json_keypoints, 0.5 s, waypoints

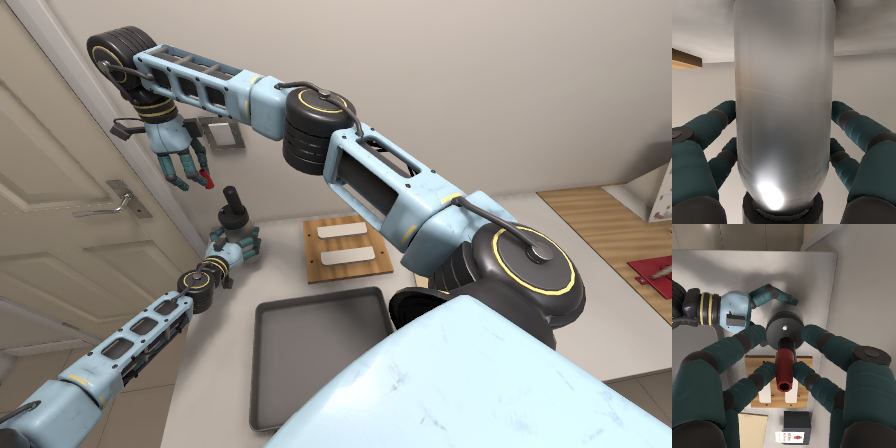R 618 -156 305, -1 -1 -100, 80 -60 0, 28, tips 19 -22 131, 19 22 131, -19 14 130, -19 -14 130. L 594 -186 96, 58 -73 -35, 78 62 0, 71, tips 19 43 131, 19 -44 131, -19 -43 131, -19 43 131. Base. Head -47 49. Camera 108 -57 640, 45 -48 -76, -73 -68 0
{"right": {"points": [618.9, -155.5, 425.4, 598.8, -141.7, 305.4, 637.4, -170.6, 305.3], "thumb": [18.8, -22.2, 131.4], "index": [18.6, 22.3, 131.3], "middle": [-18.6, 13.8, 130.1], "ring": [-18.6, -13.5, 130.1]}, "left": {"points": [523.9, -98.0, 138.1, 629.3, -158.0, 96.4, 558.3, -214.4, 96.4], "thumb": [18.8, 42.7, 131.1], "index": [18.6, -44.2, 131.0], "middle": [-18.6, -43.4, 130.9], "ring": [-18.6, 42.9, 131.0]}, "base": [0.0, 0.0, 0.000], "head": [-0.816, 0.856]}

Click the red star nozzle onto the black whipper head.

{"right": {"points": [620.2, -157.5, 371.7, 601.1, -143.4, 251.7, 639.5, -171.9, 251.8], "index": [18.6, 21.7, 131.3], "middle": [-18.6, -6.8, 120.3], "ring": [-18.6, 7.0, 120.3]}, "left": {"points": [524.0, -98.2, 136.3, 623.7, -162.8, 94.5, 564.1, -210.0, 94.6], "thumb": [18.5, 27.3, 130.2], "index": [19.6, -19.2, 128.0], "middle": [-17.6, -18.4, 127.9], "ring": [-17.6, 17.9, 127.0]}, "base": [0.1, 0.1, 0.000]}
